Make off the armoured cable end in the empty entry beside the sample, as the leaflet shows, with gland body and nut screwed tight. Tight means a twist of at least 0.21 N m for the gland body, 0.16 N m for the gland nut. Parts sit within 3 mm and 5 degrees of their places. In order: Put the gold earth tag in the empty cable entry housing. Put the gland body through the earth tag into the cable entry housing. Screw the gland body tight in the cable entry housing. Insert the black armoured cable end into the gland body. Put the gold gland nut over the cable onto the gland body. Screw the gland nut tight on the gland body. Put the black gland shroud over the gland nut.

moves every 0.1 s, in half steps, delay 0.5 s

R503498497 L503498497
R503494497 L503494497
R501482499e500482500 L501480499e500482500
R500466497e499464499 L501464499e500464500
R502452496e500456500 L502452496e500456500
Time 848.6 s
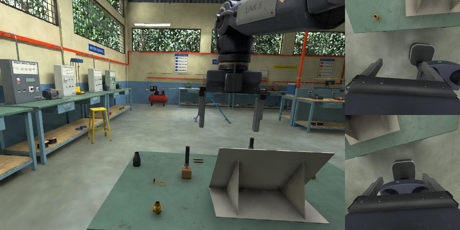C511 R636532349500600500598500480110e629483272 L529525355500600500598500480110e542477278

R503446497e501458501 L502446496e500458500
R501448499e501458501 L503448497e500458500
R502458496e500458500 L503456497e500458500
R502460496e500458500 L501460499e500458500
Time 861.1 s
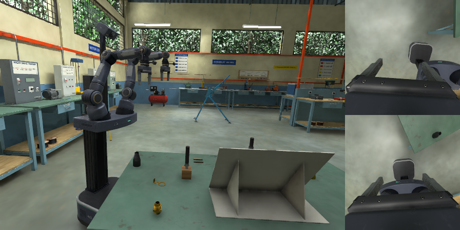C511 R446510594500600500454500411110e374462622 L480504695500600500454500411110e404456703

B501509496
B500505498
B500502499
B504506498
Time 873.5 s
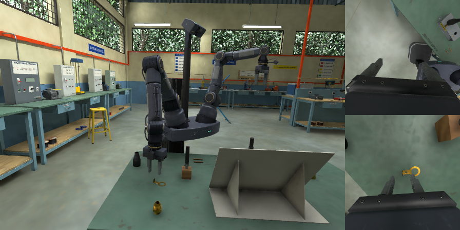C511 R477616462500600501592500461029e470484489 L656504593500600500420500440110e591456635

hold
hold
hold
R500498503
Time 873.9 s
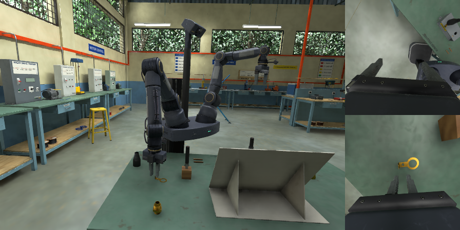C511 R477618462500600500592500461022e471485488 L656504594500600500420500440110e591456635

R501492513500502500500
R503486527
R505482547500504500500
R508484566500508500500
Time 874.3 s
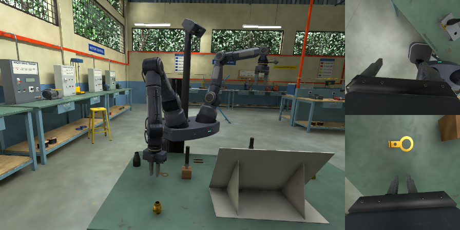C511 R477617463500600500592500461022e471485488 L656504594500600500420500440110e591456635

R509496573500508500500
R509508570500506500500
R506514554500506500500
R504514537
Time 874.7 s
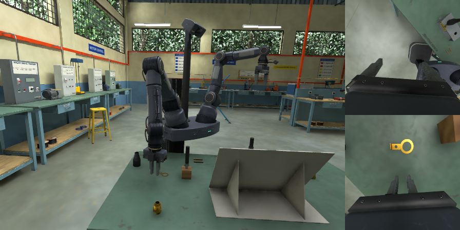C511 R477616466500600500592500460022e472482490 L656504594500600500420500440110e591456635

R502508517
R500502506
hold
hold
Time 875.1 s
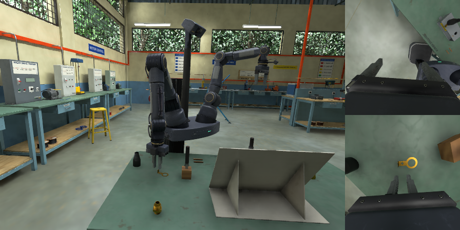C511 R479616481500600500589500455022e477480491 L656504594500600500420500440110e591456635

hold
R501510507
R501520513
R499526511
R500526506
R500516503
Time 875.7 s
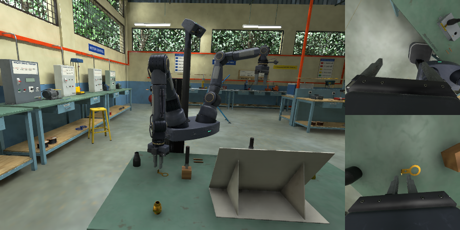C511 R479617484500600500589500454022e478481489 L656504594500600500420500440110e591456635

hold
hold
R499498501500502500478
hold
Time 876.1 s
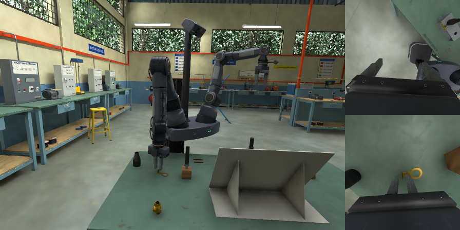C511 R480622486500600500589500454022e480486485 L656504594500600500420500440110e591456635

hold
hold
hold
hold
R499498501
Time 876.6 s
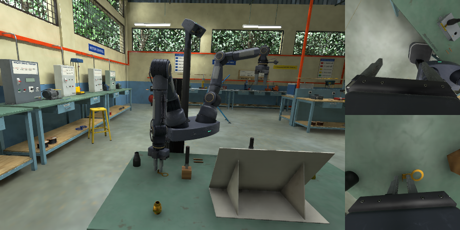C511 R480623486500600500589500454022e481486484 L656504594500600500420500440110e591456635

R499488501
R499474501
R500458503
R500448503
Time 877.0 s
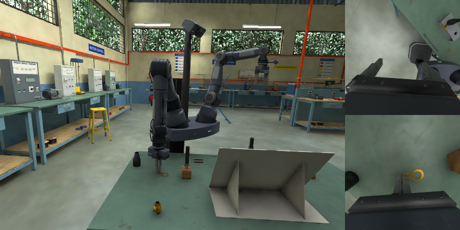C511 R480623486500600500589500454001e481486484 L656504594500600500420500440110e591456635

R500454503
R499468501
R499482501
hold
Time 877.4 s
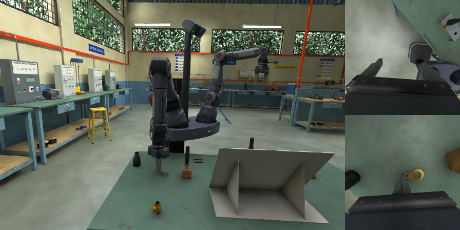C511 R480620486500600500589500454001e479481489 L656504594500600500420500440110e591456635

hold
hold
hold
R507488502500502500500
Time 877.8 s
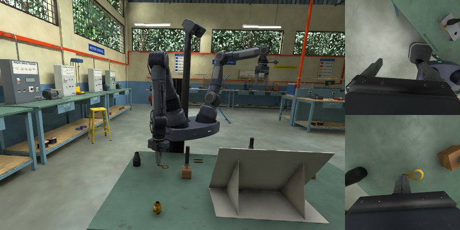C511 R480611486500600500589500454001e476474496 L656504594500600500420500440110e591456635

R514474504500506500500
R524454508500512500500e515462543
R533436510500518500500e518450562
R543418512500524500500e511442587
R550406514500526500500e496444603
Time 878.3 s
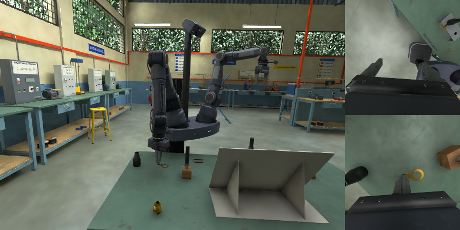C511 R480610486500600500588500453001e477474497 L656504594500600500420500440110e591456635

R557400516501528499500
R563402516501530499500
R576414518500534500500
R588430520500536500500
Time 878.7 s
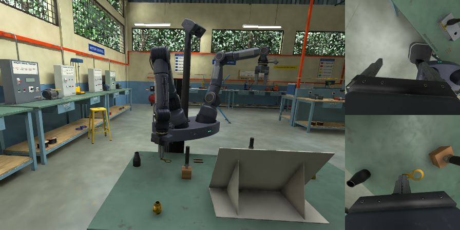C511 R486599487499600500583501444001e480464510 L656504594500600500420500440110e591456635

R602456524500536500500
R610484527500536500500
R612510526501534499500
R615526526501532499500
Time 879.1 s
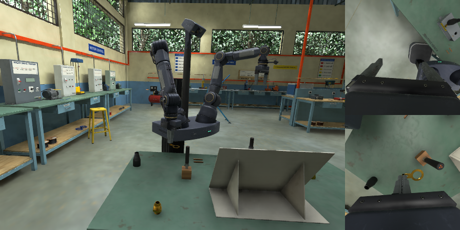C511 R499578490500600500569500428001e473456531 L656504594500600500420500440110e591456635

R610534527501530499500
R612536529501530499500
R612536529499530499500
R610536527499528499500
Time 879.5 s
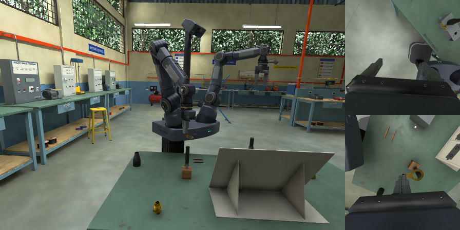C511 R522571496499600500547500412001e480456526 L656504594500600500420500440110e591456635

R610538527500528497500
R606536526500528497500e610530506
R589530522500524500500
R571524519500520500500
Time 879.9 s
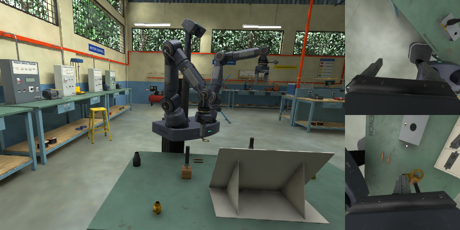C511 R546578502499600501525501403001e503459517 L656504594500600500420500440110e591456635

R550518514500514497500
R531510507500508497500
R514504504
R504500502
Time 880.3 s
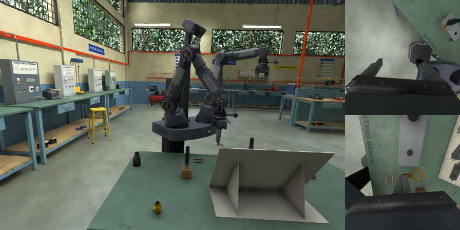C511 R569586507499600500505500400001e526465518 L656504594500600500420500440110e590456635

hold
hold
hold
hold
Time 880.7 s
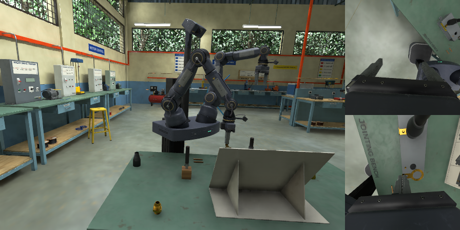C511 R580589510500600500495500400001e533468519 L656504594500600500420500440110e590456635

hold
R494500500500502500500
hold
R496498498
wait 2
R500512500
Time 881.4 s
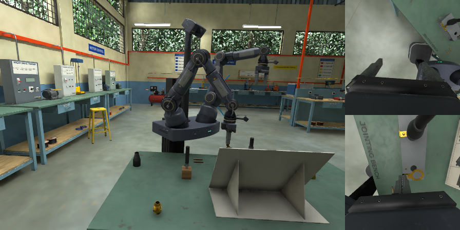C511 R580589510500600500495500400001e533468519 L656504594500600500420500440110e590456635

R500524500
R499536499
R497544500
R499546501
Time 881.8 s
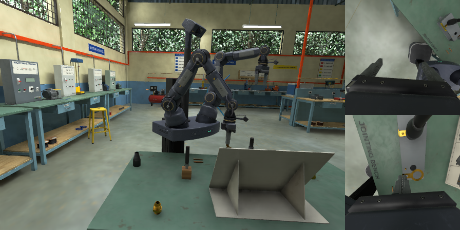C511 R579589510500600500494500400001e533468519 L656504594500600500420500440110e590456635

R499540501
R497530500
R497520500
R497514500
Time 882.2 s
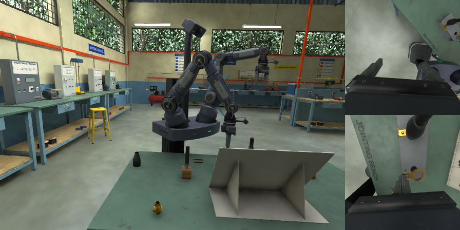C511 R580596509499600501494500400001e538473517 L656504594500600500420500440110e590456635

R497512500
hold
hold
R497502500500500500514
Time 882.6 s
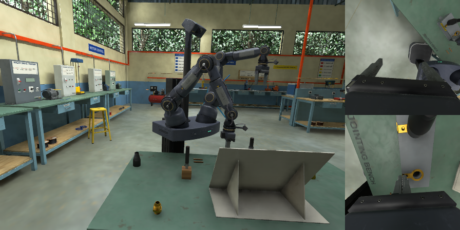C511 R580604510499600501494501400001e543477516 L656504594500600500420500440110e590456635

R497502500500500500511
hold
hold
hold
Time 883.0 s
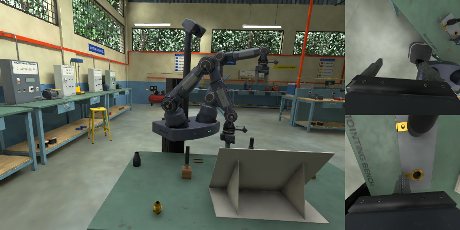C511 R580606510500600500494500400001e544478516 L656504594500600500420500440110e590456635

hold
R499498501
hold
hold
R497484500
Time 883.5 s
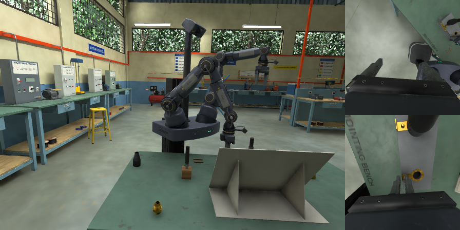C511 R580606509499600500494500400011e544478516 L656504594500600500420500440110e590456635

R495470497499500499540
R477464480499496499540
R457468458500492500540
R437476436501490501540
R424486421500488500529
R414490413500486500500
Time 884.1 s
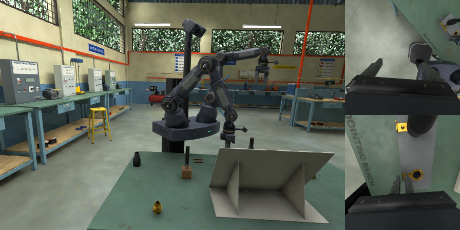C511 R580603509500600500494500400011e542476516 L656504594500600500420500440110e590456635

R411488410500486500500
R415488415500486500500
R417488413500486500500
R414492410500486500500
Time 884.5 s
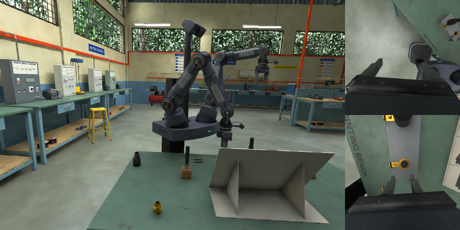C511 R568598497500600500502500400054e529472509 L656504594500600500420500440110e590456635

R414496410499484501500
R413500412499484501500
R414506413500486500500
R415512412499486499500
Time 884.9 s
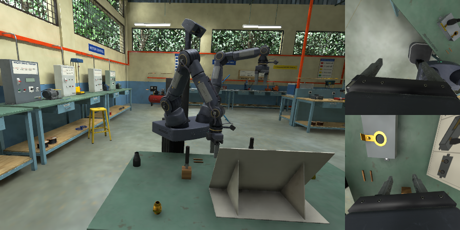C511 R549596477500600501513501401054e512472499 L656504594500600500420500440110e590456635

R418518415499486499500
R417522416499486501500
R415526415499486501500
R420528416500486500500
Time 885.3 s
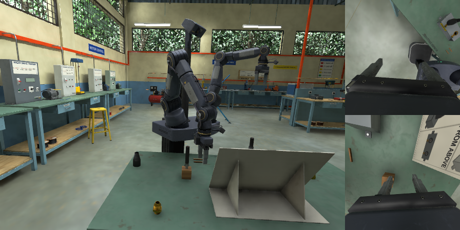C511 R530596457500600501524501403054e498475492 L656504594500600500420500440110e590456635

R418530415500484500500
R420530416499484499500
R421528418497486500500
R430524428499488501500
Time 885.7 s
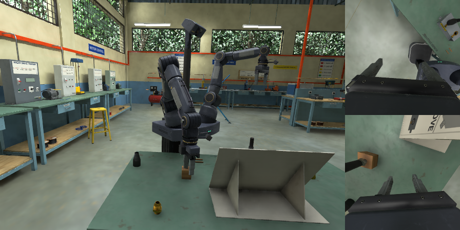C511 R513601438500600501534501406054e488484485 L656504594500600500420500440110e590456635

R441520440499490501500
R458514460497494500500
R473508473499496499500
R488502487
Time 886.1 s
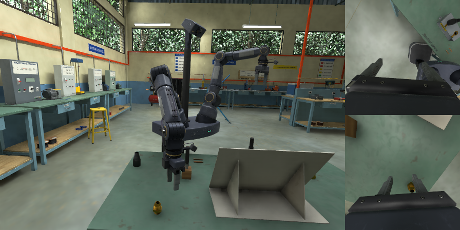C511 R495607419500600501545501410054e479498477 L656504594500600500420500440110e590456635

hold
R500498503499500501500
hold
hold
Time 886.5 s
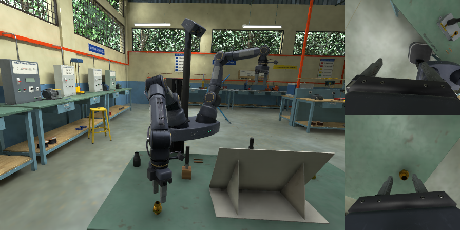C511 R485611409500600501550500413054e476509473 L656504594500600500420500440110e590456635

hold
hold
R501496501
R503496503
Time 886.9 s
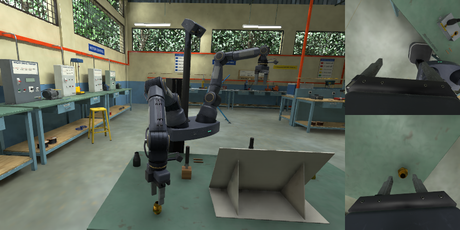C511 R485611409500600500550500413054e476509473 L656504594500600500420500440110e590456635

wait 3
R500512500
R500524500
R499534501
R499538501
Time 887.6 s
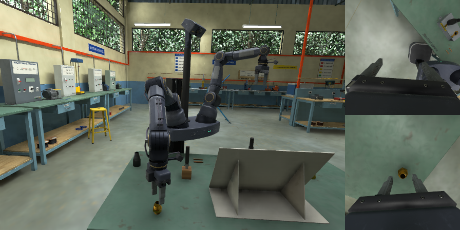C511 R485611409500600500550500413054e476509473 L656504594500600500420500440110e590456635

R500534503
R500528503
R500514500
R500504503
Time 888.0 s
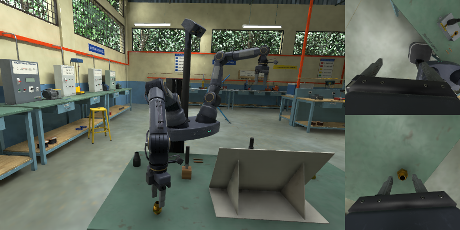C511 R485616409500600500550500413054e476512472 L656504594500600500420500440110e590456635

hold
hold
R500498500500500500460
R500498500500500500460
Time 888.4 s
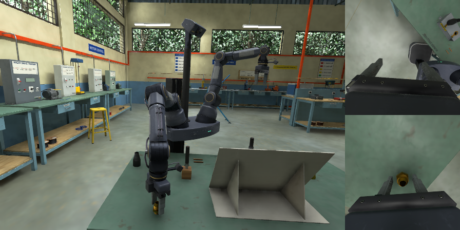C511 R485622409500600500550500413054e477517471 L656504594500600500420500440110e590456635

R501498501500500500460
hold
R500498503500500500460
R500498503500500500465
R500496503
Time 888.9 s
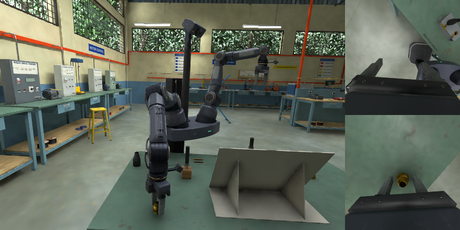C511 R485622409500600500550500413054e477517471 L656504594500600500420500440110e590456635

R500486503
R499472501
R500456500
R501446501
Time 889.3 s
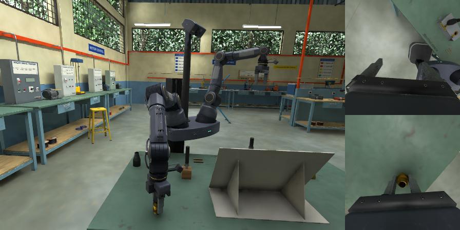C511 R485622409500600501550501413033e477517471 L656504594500600500420500440110e590456635

R500450503
R500466503
R499480501
hold
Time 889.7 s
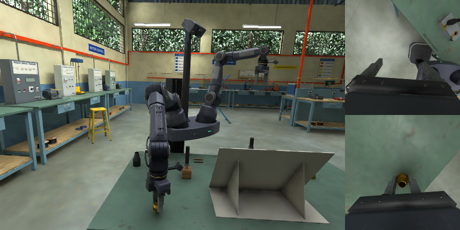C511 R485619409500600501550501413033e477513472 L656504593500600500420500440110e590456635

hold
hold
R509496510500494500500
R522492521500486500500
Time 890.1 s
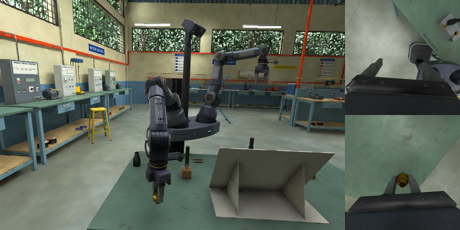C511 R485610409500600500550501413033e476508474 L656504594500600500420500440110e590456635

R538488536499476499500
R551484551499468499500
R567480566500458500500
R577476576500450500500
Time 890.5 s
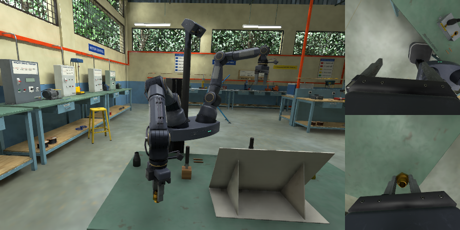C511 R486610409500600501551501414033e476507474 L656504593500600500420500440110e590456635

R587476585500444500500
R589476587500442500500
R589476587500442500500
R587476585501444499500
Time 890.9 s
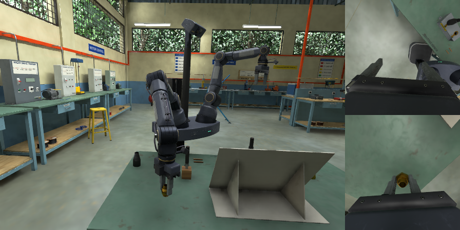C511 R496607420500600500570500429033e478498477 L656504594500600500420500440110e590456635

R590476588503444500500
R587476585500444500500
R589476587500442500500
R586478587501444499500
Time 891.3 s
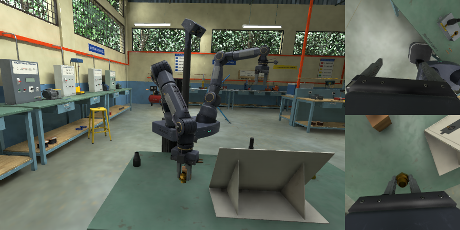C511 R516602438500600499594500465033e483488483 L656504594500600500420500440110e590456635

R587478588501442499500
R589476587500442500500
R589476587500444500500
R587478585501444499500
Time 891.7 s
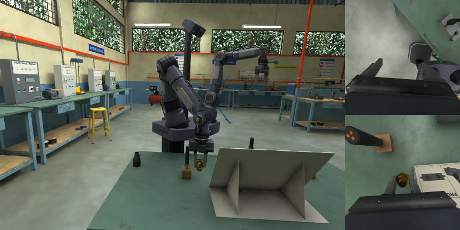C511 R535598457500600500600500507033e490482486 L656504594500600500420500440110e590456635

R585478585501444499500
R581478581500448500500
R571480570500454500500
R558484558500462500500
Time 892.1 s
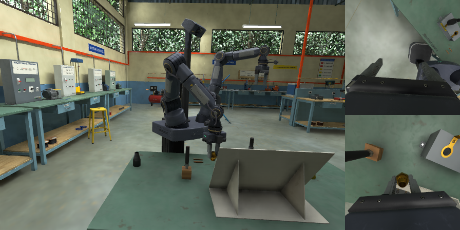C511 R555593476500600500587500549033e500480489 L656504594500600500420500440110e590456635

R538488539501474499500
R524492524501484499500
R511496512501492499500
hold
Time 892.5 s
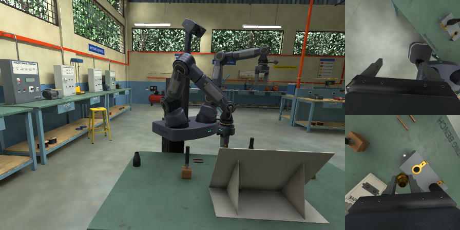C511 R573589493499600500561500579033e512481490 L656504594500600500420500440110e590456635

hold
hold
hold
hold
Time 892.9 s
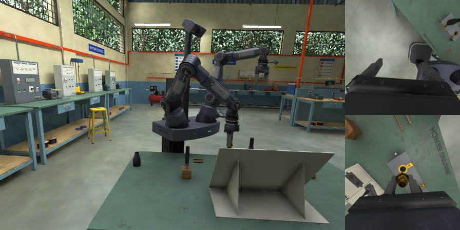C511 R579587499500600501549500587033e517482491 L656504594500600500420500440110e590456635

hold
hold
R497498500
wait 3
R497512500
R497526500
R497542500
R499550501
R499548501
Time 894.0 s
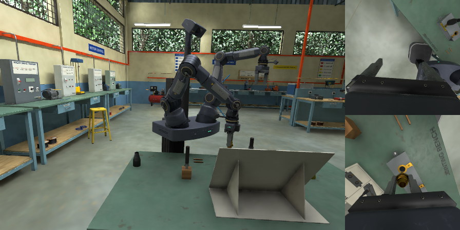C511 R579587499500600501549499587033e516482491 L656504594500600500420500440110e590456635

R499544501
R499532501
R499522501
R497514500
